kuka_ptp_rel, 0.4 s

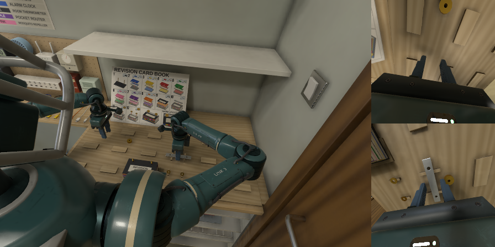R joints 78 52 -90 102 -99 83 -38, 454 -246 33, 0 0 -100, 100 -3 0, 35. L joints 78 27 -83 82 -101 90 -37, 521 120 56, 0 0 -100, -100 3 0, 36. Torso joints 346. Base. Camera -96 -286 700, 76 3 -65, 9 -99 6

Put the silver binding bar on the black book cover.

R: PTP_REL {A1 -0.12, A2 0.45, A3 0.10, A4 0.42, A5 -0.02, A6 -0.40, A7 0.05}
R: GRIP(12.1)
L: PTP_REL {A1 0.03, A2 0.13, A3 0.03, A4 0.29, A5 0.00, A6 0.03, A7 0.15}
